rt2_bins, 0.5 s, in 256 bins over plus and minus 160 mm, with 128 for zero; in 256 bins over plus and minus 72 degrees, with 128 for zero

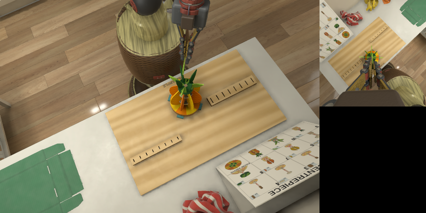R 378 104 359, 27 -11 -96, -36 -93 1, 2. Camera 780 29 1028, -34 -4 -94, 12 99 -8

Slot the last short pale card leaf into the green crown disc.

0 115 141 74 128 128 124 255
